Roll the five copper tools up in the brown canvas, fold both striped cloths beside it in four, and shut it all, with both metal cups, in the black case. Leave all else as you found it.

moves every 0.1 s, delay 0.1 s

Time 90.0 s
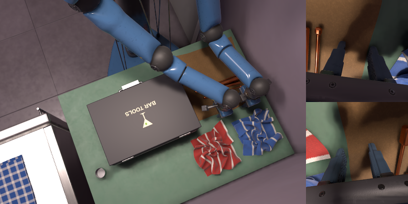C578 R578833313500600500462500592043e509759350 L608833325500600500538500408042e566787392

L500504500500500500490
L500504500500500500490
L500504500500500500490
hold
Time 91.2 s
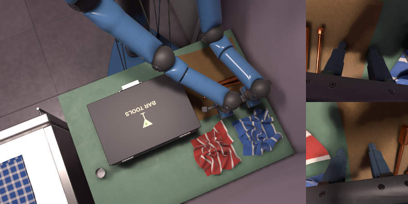C578 R578833313499600503462496592043e511756348 L608833325499600503538503408042e567786390

R498504503 L499503503
R498504504501500501495 L499503503501500501488
R497504505 L498503504
R497503506501500501495 L498503505501500500495
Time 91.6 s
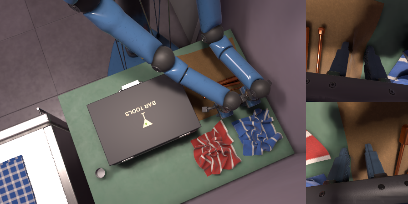C578 R578833313499600503462497593031e510757349 L608833325499600503538503408031e566786390

R497503506 L498503506
R497503506501500501495 L498503505501500501496
R497503505 L499502504
R498503504 L499502503
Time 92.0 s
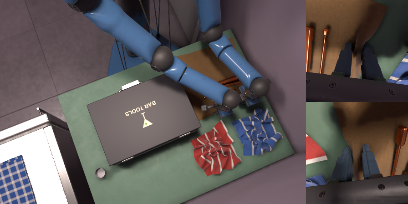C578 R577833315499600503463497593022e509759350 L608833327498600503538503408022e566787392

hold
R498503503
hold
hold
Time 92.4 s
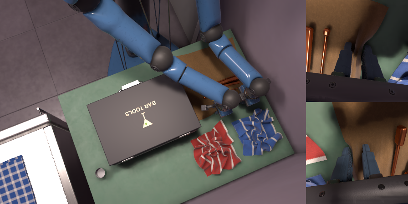C578 R577833315499600503463497593022e509759350 L607833327499600503538503408022e566787392

R498503503501499501496 L499502502501500500496
R498503504501499501490 L499502503501500500490
R498503505 L499502504
R497502505501500500491 L498502505501500501490
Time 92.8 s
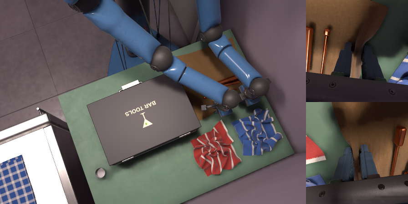C578 R577833315498600503462496592012e509760350 L607833328499600504538504408014e565787392

R497502505501500500494 L498502505500500500493
R497502505 L499502505500500500494
L499502503500500500494
L499502501500500500494
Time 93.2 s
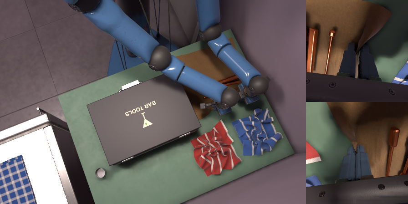C578 R576833317499600504462496592005e507762352 L607833329499600503538503408012e565788394

L500502501
hold
hold
hold
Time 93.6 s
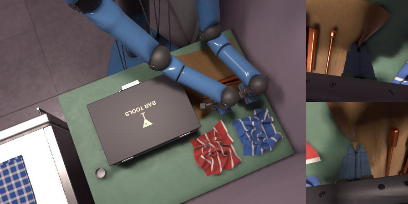C578 R576833317499600504462496592005e507762352 L607833329499600503538503408003e565788394

hold
R499502501 L500501501
R499498502497500500500 L499497502498499499500
R498493504495500499500 L499492503496499498500
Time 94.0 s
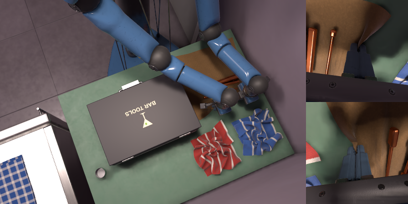C578 R576833317499600502462497592005e506764353 L606833330499600502539502408002e564789395

R498488504494500498500 L499488504494500498495
R498487505495500497495 L498487505494501498500
R497488507497500498500 L497488507
R496489509 L496489509
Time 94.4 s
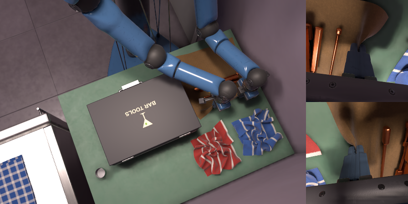C578 R575827320502600495462505592003e502770357 L605827332502600495538494408002e562791399

R496489510 L496489510
R496490510 L496490510
R498494506 L497494506
R499498502
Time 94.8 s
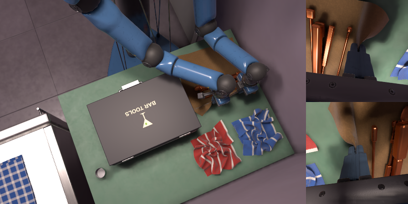C578 R573823323502600495462505592002e500772359 L604823336502600495538494408002e560791401

hold
hold
hold
hold
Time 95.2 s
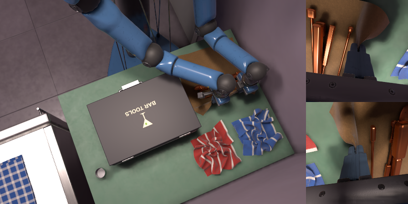C578 R573823323502600495462505592002e500772359 L604823336502600495538495408002e561791401

hold
hold
hold
R498498504499500500500 L498498505498500499500
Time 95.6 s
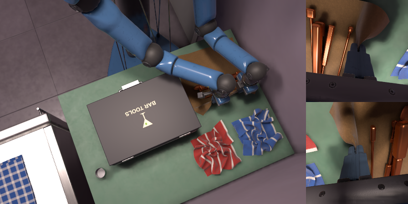C578 R573823323502600495462505592002e500772359 L604823336502600495538495408002e561791401

R496496509498500500500 L497496509496500498500
R495495511498500499500 L496495511495500498500
R496494510498500499500 L495494511495500498500
R496495510498500499500 L495495511495500498500
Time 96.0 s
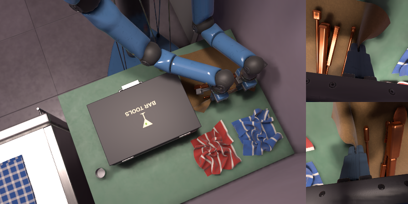C578 R572821328503600492462508592002e497776363 L602821340505599488538487408002e557793407

R496495509498500499500 L496496510495500498500
R496498510498500499500 L496498510496500498500
R496499511498500499500 L495499511496500498500
R495500511497500500500 L495500512496500498500
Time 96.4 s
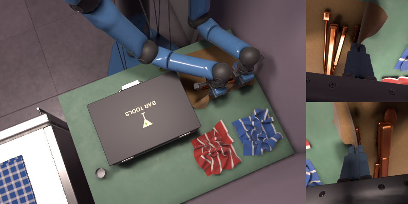C578 R570820332505599489462512592002e494779366 L600820345508598481537480410002e552795415

R495500511 L495500512497500499500
R495501512498500499500 L495500511497500499500
R495501511498500499500 L495501510497500498500
R495502511498500499500 L495502511497500498500
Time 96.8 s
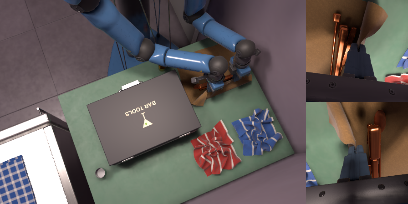C578 R568821337506599486462515591002e491782370 L598821350510597476537474411002e547796421

R495502512498500499500 L495502512497500499500
R495503512498500499500 L495503512496500499500
R496503511498500499500 L496503511497499499500
R498502506 L497502507498500499500
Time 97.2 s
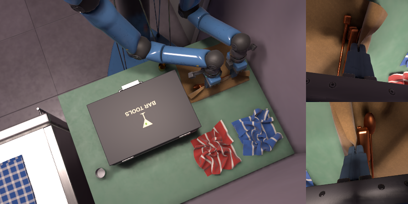C578 R566822342507598483463519591002e487784373 L596822355512595472537469412002e541795428

R499501502
R500500500 L500500499500500500500
hold
hold
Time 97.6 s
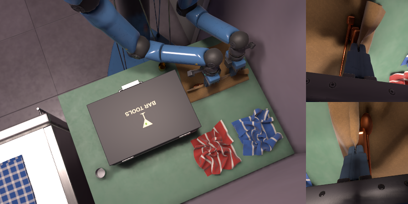C578 R565822343507598483463519591002e486785373 L596822355512595471537469412002e541795429

hold
hold
hold
hold
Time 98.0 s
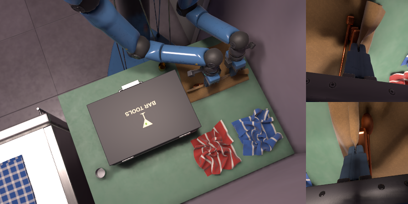C578 R565822343507598483463519591002e486785373 L596822355512595471537469412002e541795429

hold
hold
hold
R498501504 L498501504
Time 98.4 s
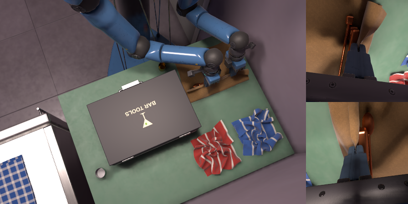C578 R565822343507598483463519591002e487785373 L596822355512595471537469412002e541795429

R497502508501500501500 L497502508501500500500
R496502509 L496502509502500501500
R496502509501500501500 L496502509
R496503509502500501500 L497503509501500500500
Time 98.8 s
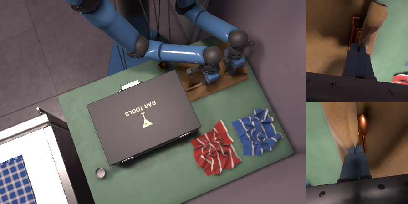C578 R564823346506598484462517591002e485785374 L594823359511596473537471412002e539795431

R496503509 L497503509502500500500
R496505508502500500500 L496505509502500501500
R496507509502500501500 L496507509503500501500
R496508509502500501500 L496508509503500501500
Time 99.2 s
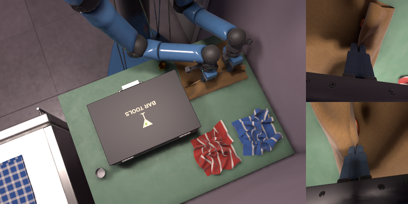C578 R562825350505599487462514592002e484786375 L593825363510597476537474411002e537795433

R496509509502500501500 L496508509503500502500
R497509507 L497508507503500502500
R498507504501500500500 L498507504504500501500
R499506503502500500500 L499506503504500501500
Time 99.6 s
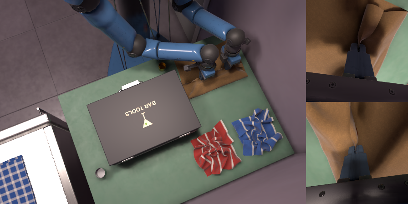C578 R561829353504599489462512592002e482787376 L591829366508598481538479410002e536795434

R499506503 L499506503503500501500
L499504502
hold
hold
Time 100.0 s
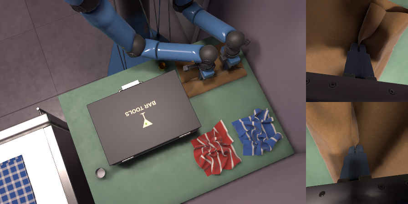C578 R561830354504599490462511592002e482787376 L591831367507598484538482409002e536795434

R500500500
hold
hold
hold
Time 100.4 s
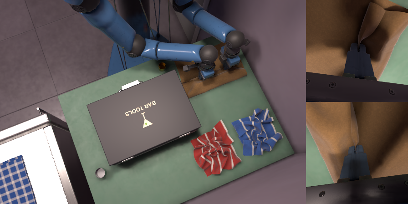C578 R561830354504599490462511592002e482787376 L591831367507598484538482409002e536795434

hold
hold
hold
hold
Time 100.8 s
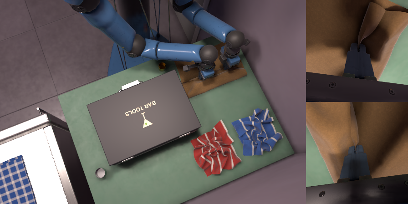C578 R561830354504599490462511592002e482787376 L591831367507598484538482409002e536795434

hold
hold
R499500502500500500510 L499500502500500500510
R499500504500500500516 L498500504500500500516
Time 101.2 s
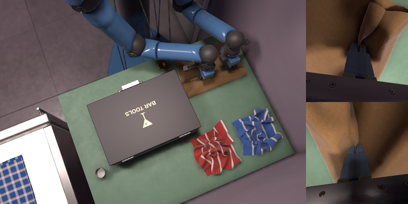C578 R561830354504599490462511592002e481787377 L591831367507598484538482409002e536795434

R498500504 L498500504
R498498504500500500518 L499498504500500500518
R499490502 L499489502499500500500
R500481500500500500507 L500480500497500499503
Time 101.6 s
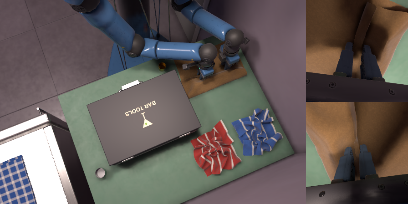C578 R560829356504599490462511592020e481788377 L590829368507598483538482409020e535794435

R500477499 L500477499497500499500
R501478498500500501522 L501478498497500499521
R504486492501500501500 L504486492
R506495485501500500529 L506495485500500500529
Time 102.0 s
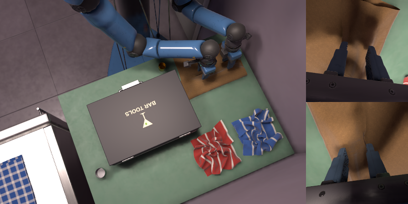C578 R561820354504599491462510592044e484786376 L591820367509597479537477410043e537795433

R507499482501500501500 L507500482
R507499483502500501529 L507500482500500500529
R507499483 L507499483
R506499484501500500500 L507498485
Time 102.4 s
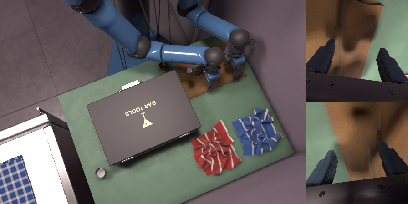C578 R564820346503600493462508592086e488783372 L594820359509597479538477410086e542795427

R504499490 L504499491
hold
hold
hold
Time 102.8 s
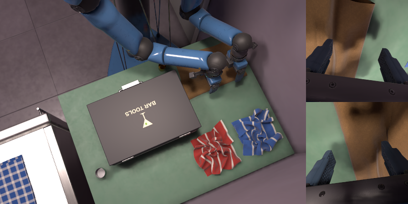C578 R565820344503600494462507592086e490782370 L595820356509597479538477410086e544796425

L500499500
hold
hold
hold
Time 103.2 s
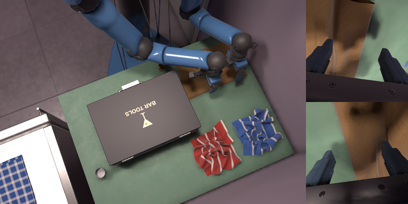C578 R565820344503600493462507592086e490782371 L595820356509597479538477410086e544796425

hold
hold
hold
hold
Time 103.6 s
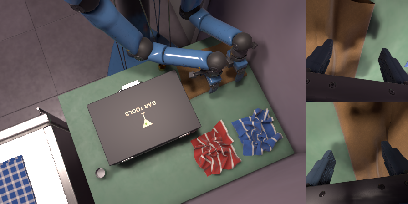C578 R565820344503600493462507592086e490782371 L595819356509597479538477410086e544796425

hold
hold
hold
hold
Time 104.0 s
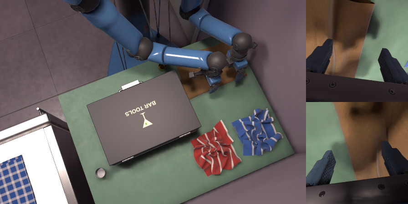C578 R565820344503600493462507592086e490782371 L595819356509597479538477410086e544796425

hold
hold
hold
R500504500500500500497 L499504500503500501497
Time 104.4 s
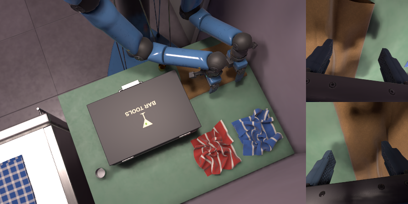C578 R565820344503600493462507592086e490782371 L595820356509597479538477410086e544796425

R500508501499500500500 L499509501507500503494
R499510501 L500510501509500504500
R500510501499500500493 L500509500508500503493
R500511500502500501500 L500511500507500503500
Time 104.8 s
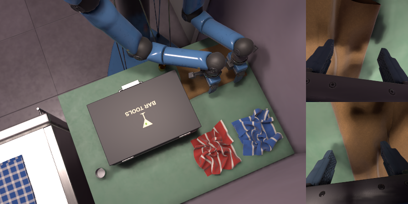C578 R565824344503600492462508592079e489783371 L595824357504599490538489408079e547795421

R500512500505500501500 L500512501507500503500
R500513500506500502500 L500512500506500502500
R500513500506500503500 L500513500506500502500
R500512500505500502500 L500513500505500502500
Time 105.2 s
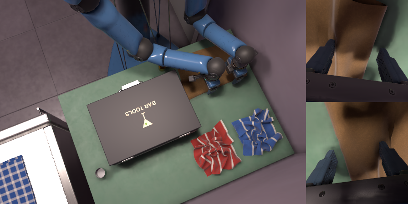C578 R565830344499600501462499593079e490782369 L595830357500600501539500408079e550795418

R500510500504500501500 L500510500503500502500
R499506500 L500505500
L500502500
hold
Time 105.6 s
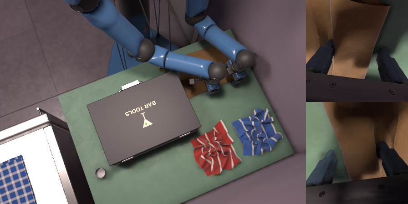C578 R565831344498600505462495592079e491781368 L595832357498600503539504408079e550795417

hold
R499504502499500500496 L499500501501500500496
R498504503 L498499503
R497504504 L498499504500500500500
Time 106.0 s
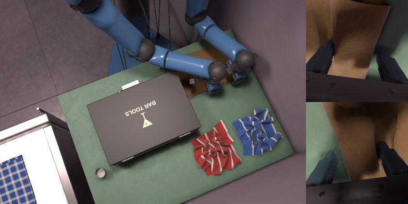C578 R565831345497600505462494592076e491781368 L595832357498600504539504408077e550795417

R497504505499500499496 L499500505500500500496
R497504505 L499500504500500500496
R497504504499500500496 L499499504500500500496
R497504504 L498500504500500500496
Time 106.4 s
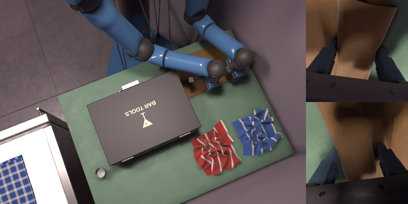C578 R564831347498600505462495592067e490782369 L594832359499600504538504408069e549795419

R497504504499500499496 L498500504500500500496
R498504504 L499500502500500500496
R498504502499500500496 L500500501500500500496
L501500500500500500496
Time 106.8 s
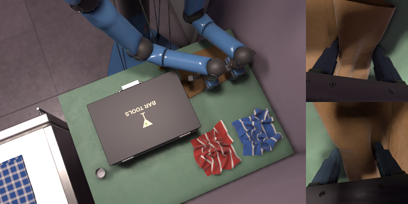C578 R563831348498600504462495592060e489782370 L593832361499600504538504408061e548795420

R500504500500500500496 L501500499500500500496
L501500499500500500496
R499504499499500500496 L500500499500500500496
hold
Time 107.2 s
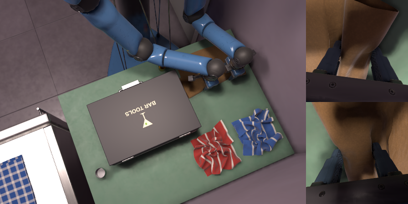C578 R563831348498600505462494592055e490782370 L594832360499600504538504408053e548795420

R500504500499500499496 L500500500500500500496
hold
L500500500500499500496
hold
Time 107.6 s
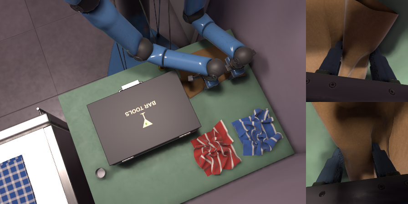C578 R563831348498600505462495592054e489782370 L594832361499600503538504408050e548795420

R499504500499500500496 L501500499500500500496
hold
hold
hold
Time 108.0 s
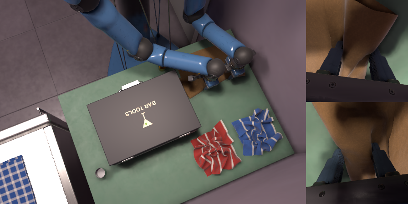C578 R563831348498600504462495592053e489782370 L594832360499600504538504407049e548795420

hold
hold
hold
hold
